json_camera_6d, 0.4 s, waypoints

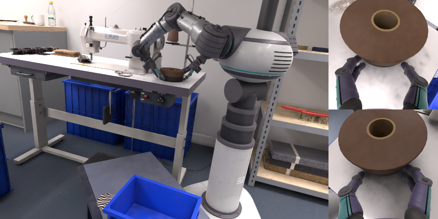R 93 -164 1150, -72 69 4, -29 -35 89, 64, tips 0 -37 97, 8 41 96, -8 36 98. L -17 -162 1111, 57 65 51, 37 35 -86, 63, tips 0 36 97, 8 -40 97, -8 -35 97. Camera 673, 9 -94 -34
{"right": {"position": [0.093, -0.164, 1.150], "rotation": [-0.628, -0.633, -0.453, -0.290, -0.350, 0.891], "gripper": 0.064, "thumb": [0.000, -0.037, 0.097], "index": [0.008, 0.041, 0.096], "middle": [-0.008, 0.036, 0.098]}, "left": {"position": [-0.017, -0.162, 1.111], "rotation": [0.736, -0.676, 0.042, 0.372, 0.350, -0.860], "gripper": 0.063, "thumb": [0.000, 0.036, 0.097], "index": [0.008, -0.040, 0.097], "middle": [-0.008, -0.035, 0.097]}}

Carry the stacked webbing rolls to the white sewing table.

{"right": {"position": [0.135, -0.192, 1.134], "rotation": [-0.628, -0.632, -0.454, -0.292, -0.349, 0.890], "gripper": 0.083, "thumb": [0.000, -0.049, 0.096], "index": [0.008, 0.048, 0.097], "middle": [-0.008, 0.048, 0.097]}, "left": {"position": [-0.035, -0.188, 1.072], "rotation": [0.737, -0.675, 0.040, 0.370, 0.352, -0.860], "gripper": 0.083, "thumb": [0.000, 0.048, 0.096], "index": [0.008, -0.048, 0.097], "middle": [-0.008, -0.048, 0.097]}}
